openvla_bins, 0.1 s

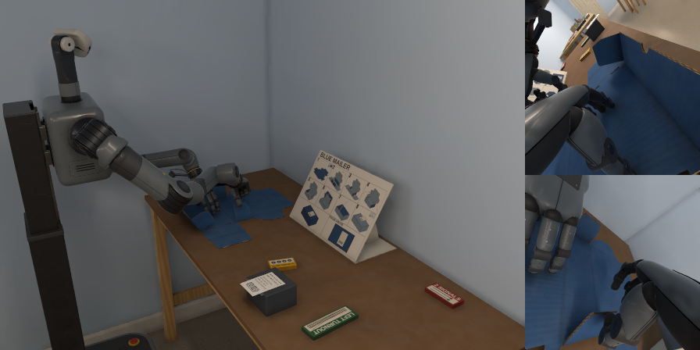R -83 108 2097, 26 85 45, 11 -49 86, 24, tips 18 20 106, 27 77 109, 6 44 75, -13 41 67. L -247 138 2168, 15 90 42, -54 -28 80, 96, tips 17 13 121, 29 -102 125, 6 -107 124, -18 -107 121. Base. Camera 1759, -2 -93 -38

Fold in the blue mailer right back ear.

125 132 136 128 128 128 73 128 127 129 128 128 128 128 128 128 128 128 128 128 128 128 128 128 128 228 128 128 128 128 128 128 128 128 128 128 128 128 128 128 128
